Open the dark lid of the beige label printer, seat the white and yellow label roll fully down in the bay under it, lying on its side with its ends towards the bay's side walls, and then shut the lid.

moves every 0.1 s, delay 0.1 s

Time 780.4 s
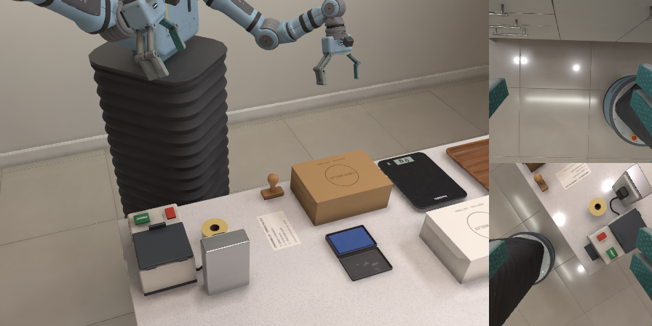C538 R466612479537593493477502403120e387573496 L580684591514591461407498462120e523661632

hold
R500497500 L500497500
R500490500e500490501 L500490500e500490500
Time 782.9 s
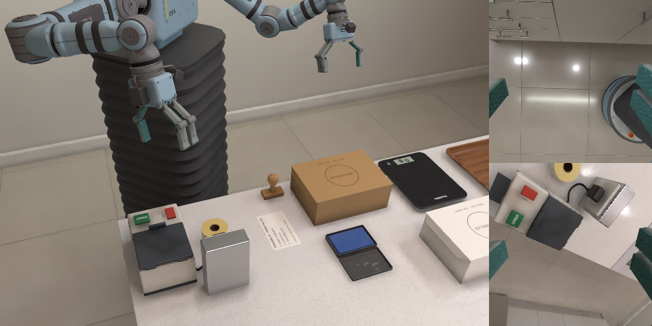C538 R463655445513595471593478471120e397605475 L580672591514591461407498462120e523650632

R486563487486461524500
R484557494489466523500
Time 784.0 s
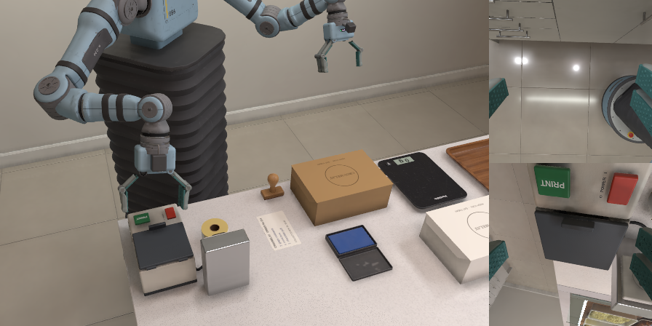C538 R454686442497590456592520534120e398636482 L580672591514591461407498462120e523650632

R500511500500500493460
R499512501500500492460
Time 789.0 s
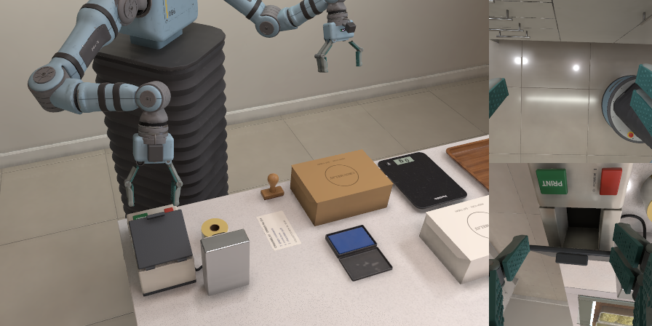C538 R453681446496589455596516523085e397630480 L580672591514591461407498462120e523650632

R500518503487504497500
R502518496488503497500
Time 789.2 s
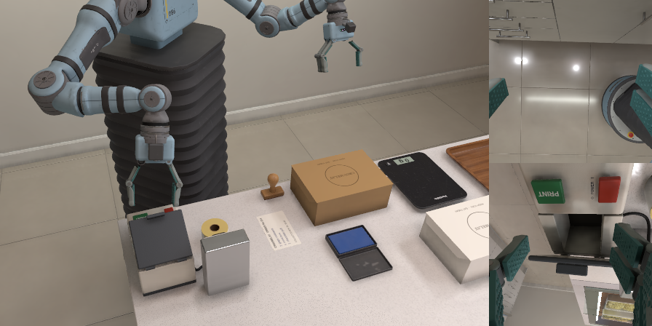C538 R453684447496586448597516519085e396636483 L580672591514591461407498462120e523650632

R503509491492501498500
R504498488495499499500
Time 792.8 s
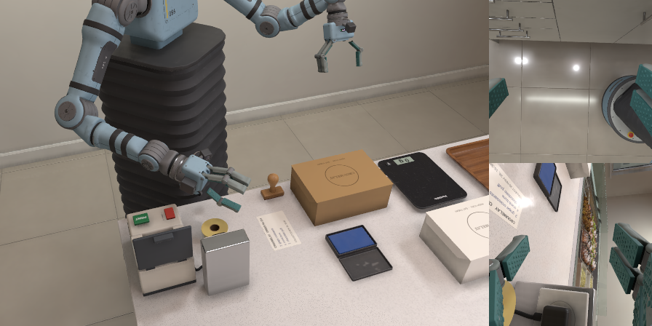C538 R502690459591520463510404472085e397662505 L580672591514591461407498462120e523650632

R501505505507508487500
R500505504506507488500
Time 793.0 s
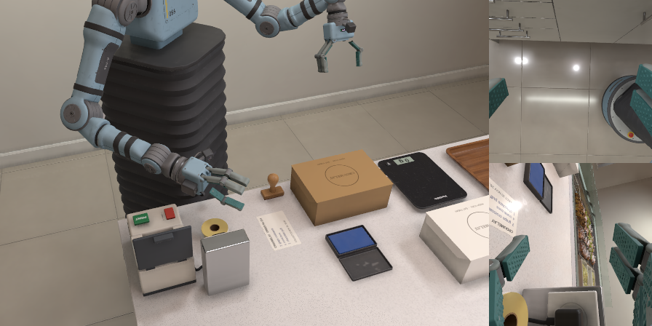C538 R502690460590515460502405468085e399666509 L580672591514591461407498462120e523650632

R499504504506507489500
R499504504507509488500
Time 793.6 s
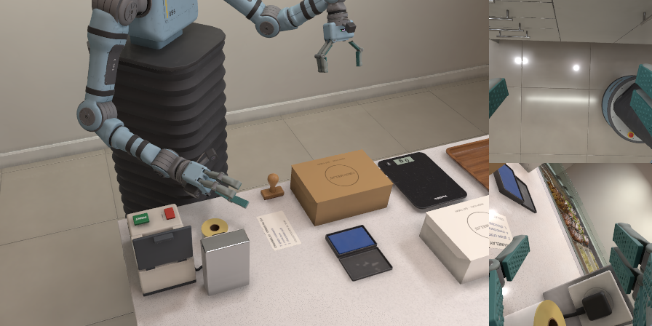C538 R501693463581497441465417457085e404673523 L580672591514591461407498462120e523650632

R495504504508512487500
R494505504508512488500
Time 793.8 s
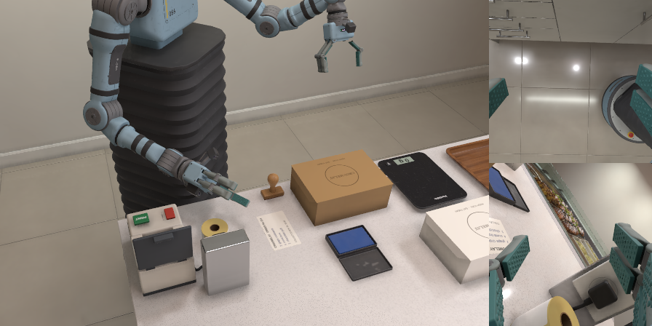C538 R500694464575493434454423455085e407675527 L580672591514591461407498462120e523650632

R493504504508513488500
R493504504507513488500
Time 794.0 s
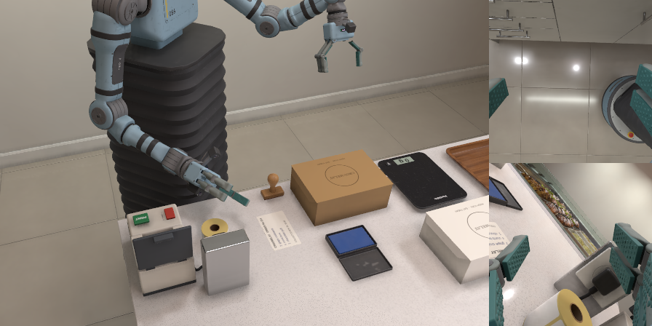C538 R498695464567492427443431456085e409677532 L580672591514591461407498462120e523650632

R493504505507513488500
R493504505508513488500
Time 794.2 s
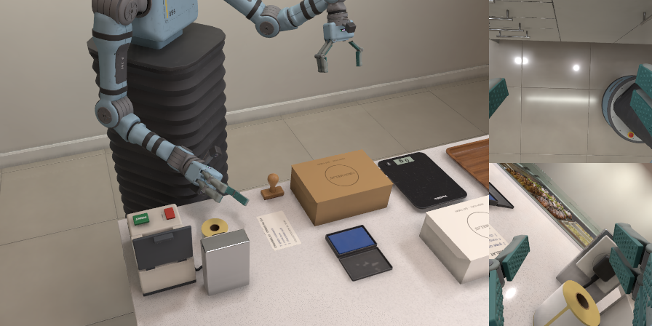C538 R496696465559490420433439458085e412678536 L580672591514591461407498462120e523650632

R493505504508513488500
R493505505508513488500
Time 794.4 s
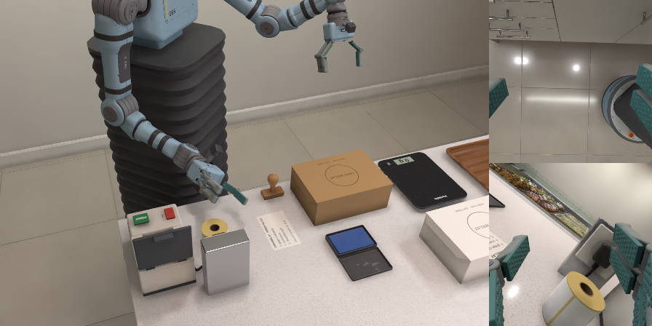C538 R495697466553490416426445460085e416678539 L580672591514591461407498462120e523650632

R493505505508513488500
R493505505508513488500
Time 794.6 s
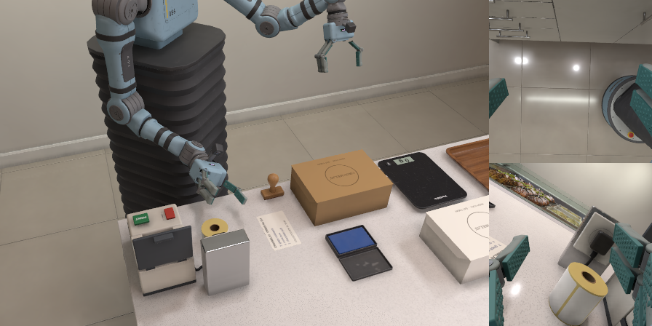C538 R494698467544492410418454464085e419679542 L580672591514591461407498462120e523650632

R493505505508513488500
R493506506508513489500
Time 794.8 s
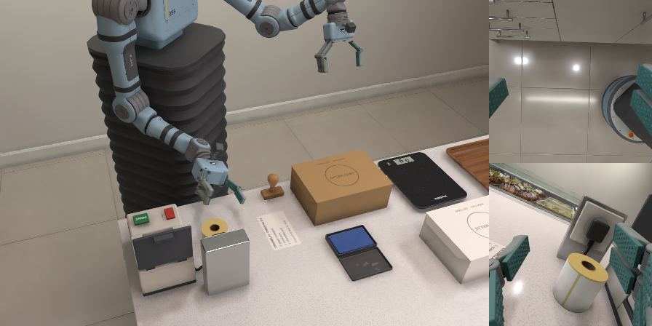C538 R492699468534494406412464470085e422679545 L580672591514591461407498462120e523650632

R493506506509513489500
R493506505509513488500
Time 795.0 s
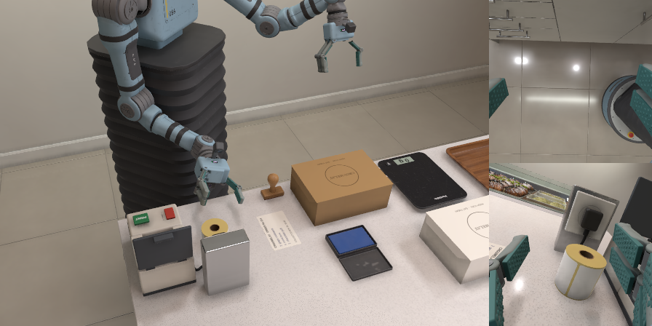C538 R490701470523499403405476478085e425678547 L580672591514591461407498462120e523650632

R494507505508513488500
R495507505508513488500
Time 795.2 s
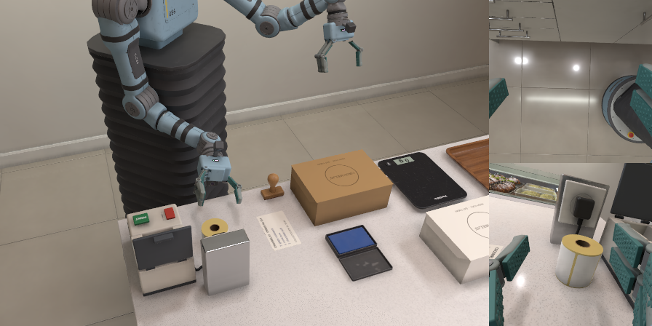C538 R489702470516502401403483484085e429678549 L580672591514591461407498462120e523650632

R495508503508513488500
R496510500507512489500
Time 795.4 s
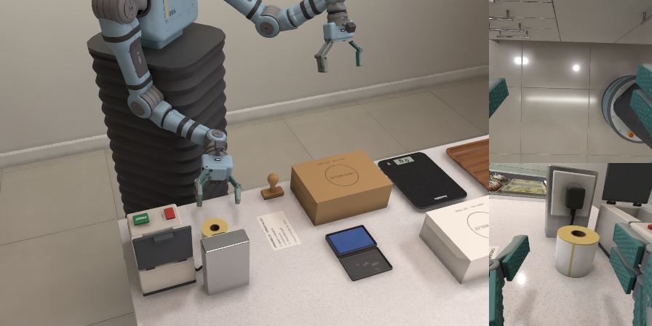C538 R488704471505508400400495495085e432678549 L580672591514591461407498462120e523650632

R497510498505509491500
R499506498503505495500
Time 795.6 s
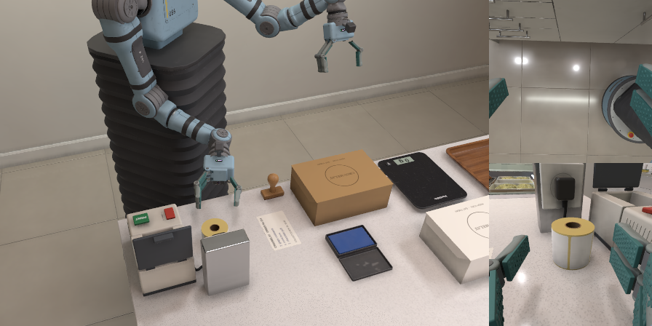C538 R487706471500511401400501501085e435677548 L580672591514591461407498462120e523650632

hold
hold
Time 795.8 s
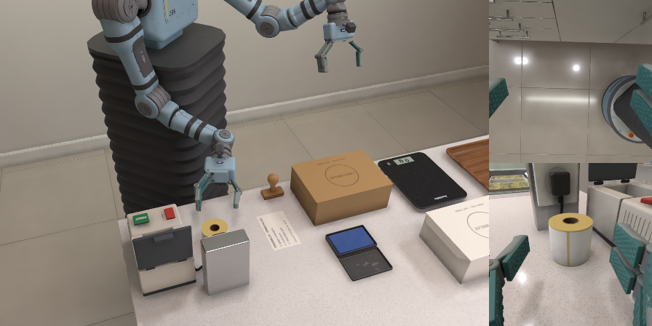C538 R488706470499511401400501501085e436677548 L580672591514591461407498462120e523650632

hold
R499508490
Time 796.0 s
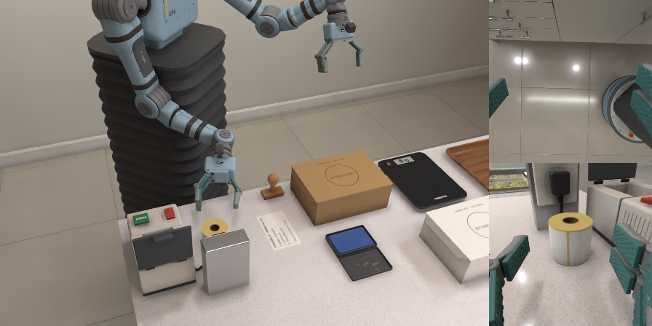C538 R487707470499512401400501501085e436677548 L580672591514591461407498462120e523650632

R499515480
R500515472
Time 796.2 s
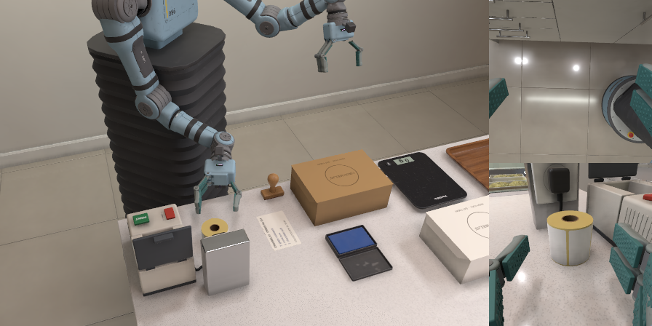C538 R487709467499511401400501501085e438677544 L580672591514591461407498462120e523650632

R500512471
R499508474
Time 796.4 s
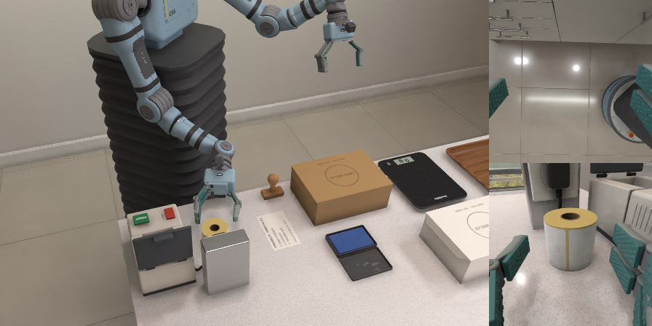C538 R487712460499510401400501501085e440676538 L580672591514591461407498462120e523650632

R499505480
R499502489
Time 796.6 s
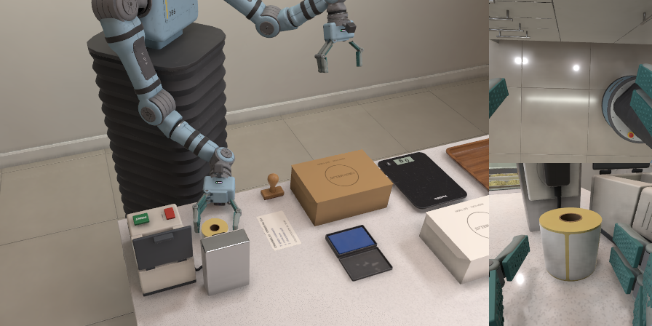C538 R487713455499511401400501501085e442675534 L580672591514591461407498462120e523650632

hold
hold
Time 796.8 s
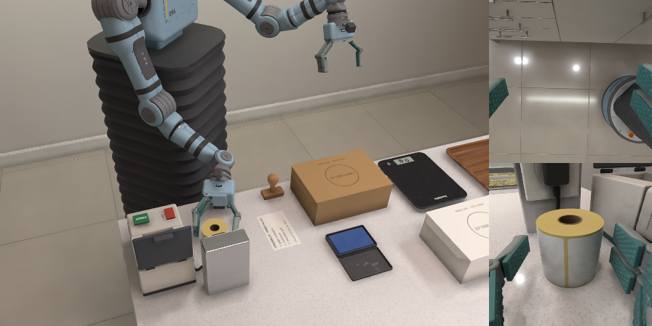C538 R487713455499511401400501501085e442675534 L580672591514591461407498462120e523650632

hold
R500500500501500500469
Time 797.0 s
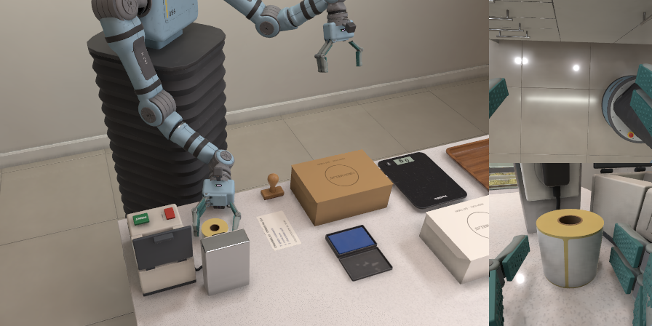C538 R487713455499511401400501501085e442675534 L580672591514591461407498462120e523650632

hold
R500500500500500500500
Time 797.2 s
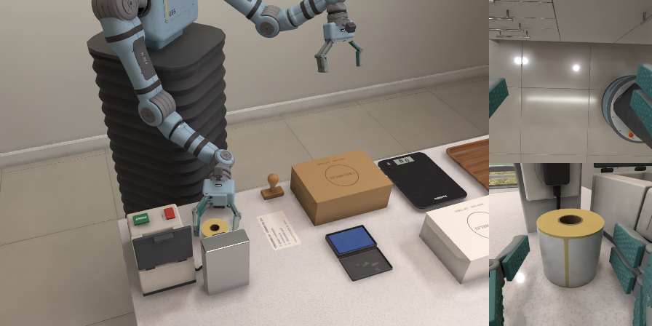C538 R487713455499512401400501501076e442675534 L580672591514591461407498462120e523650632

hold
hold
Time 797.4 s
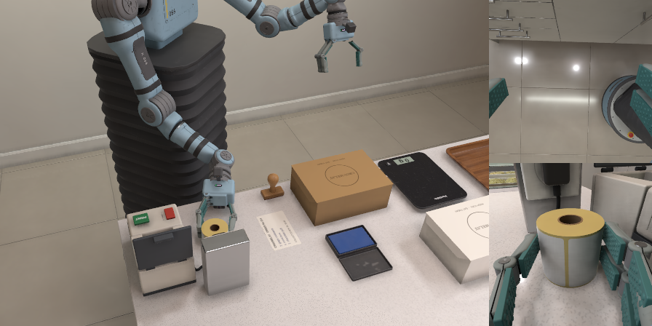C538 R487713455499512401400501501064e442675534 L580672591514591461407498462120e523650632

hold
R500498500
R500492501501500499500
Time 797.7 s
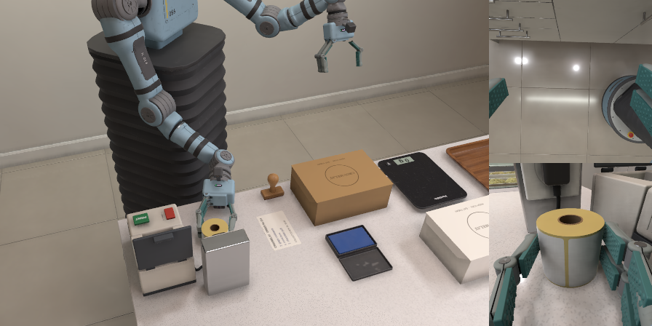C538 R487713455499512401400501501064e442675534 L580672591514591461407498462120e523650632

R500485501503502497500
R499482500507504493500
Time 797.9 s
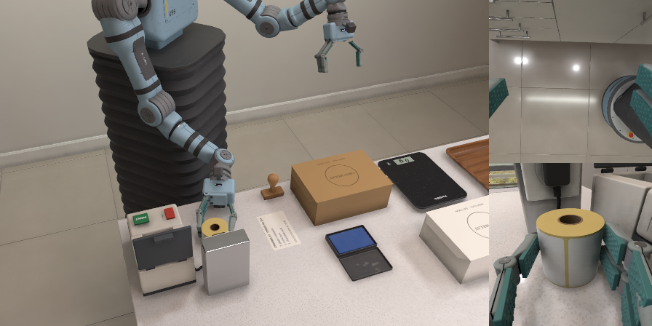C538 R487712455499514401400502501064e439676535 L580672591514591461407498462120e523650632

R498482500510506490500
R498482501511506489500
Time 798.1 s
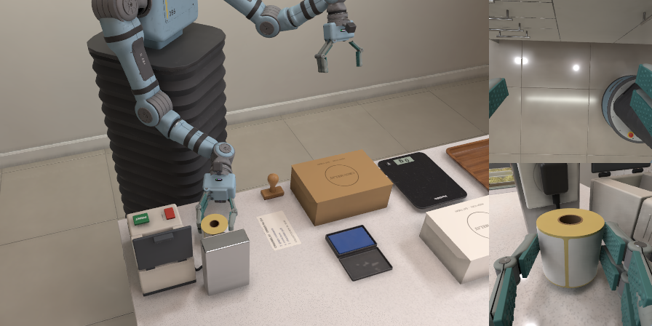C538 R487708455496521402400507505064e438676535 L580672591514591461407498462120e523650632

R498482501512507489500
R498482500512507488500
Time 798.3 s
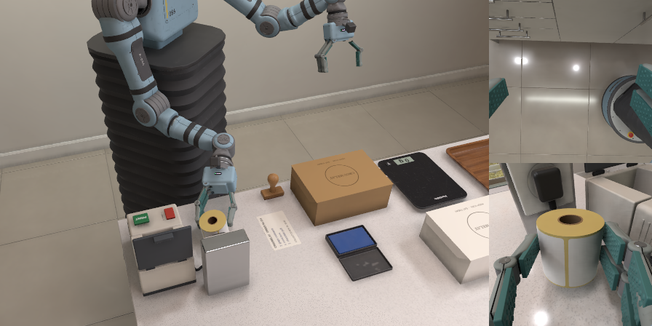C538 R487704455494531405402515511064e437676535 L580672591514591461407498462120e523650632

R497482500512507489500
R495481499512508489500
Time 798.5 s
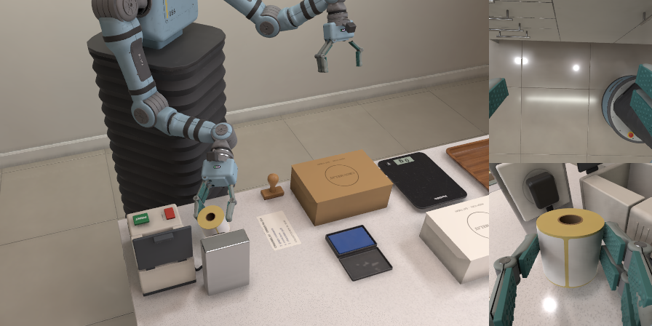C538 R487700455493540409404522517064e436676533 L580672591514591461407498462120e523650632

R493481498513508490500
R491482496513508490500
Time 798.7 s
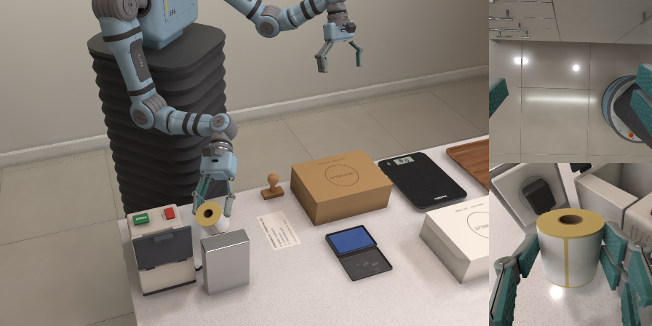C538 R485695455491552415408528527064e436675529 L580672591514591461407498462120e523650632

R490482494513508490500
R487483491513509490500
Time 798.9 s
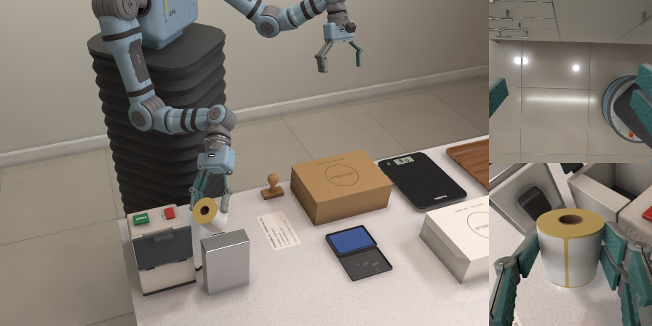C538 R483692454491561421411531534064e435674523 L580672591514591461407498462120e523650632

R485484489513509490500
R482485486513509490500
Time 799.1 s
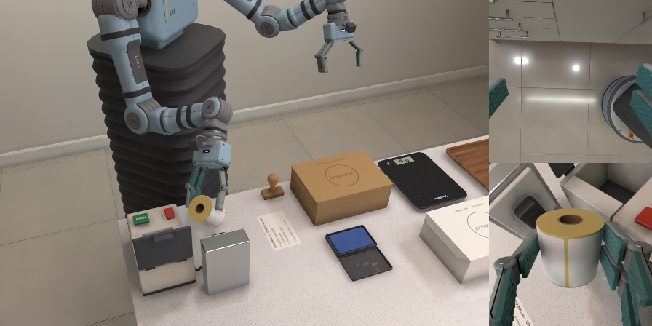C538 R481689453491567427415533541064e433671514 L580672591514591461407498462120e523650632

R480486484513509490500
R477489482513509491500
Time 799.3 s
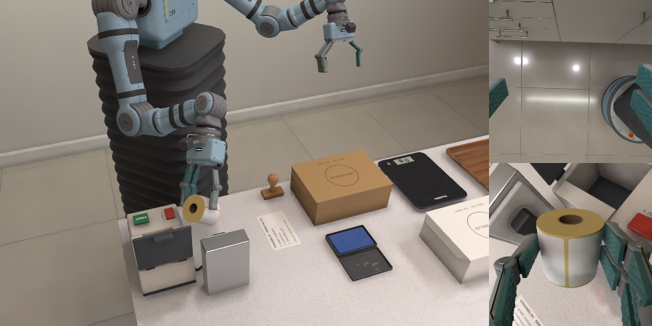C538 R477686449493577436421535551064e429666504 L580672591514591461407498462120e523650632

R476490479514510491500
R475492478514510490500
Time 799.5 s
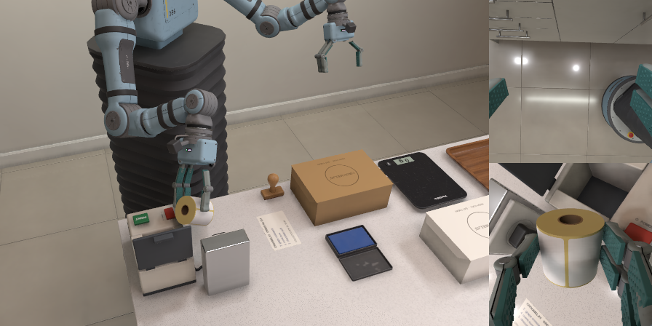C538 R472684445494583445427534559064e423659495 L580672591514591461407498462120e523650632

R475494478513510490500
R476496479513510490500
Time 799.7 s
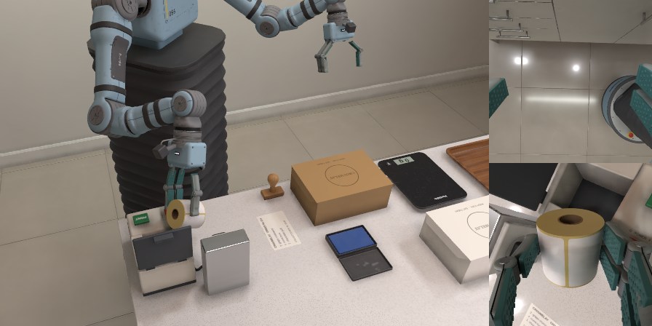C538 R469683441497587451432533565064e415651487 L580672591514591461407498462120e523650632

R478497480513511491500
R480498481513511491500
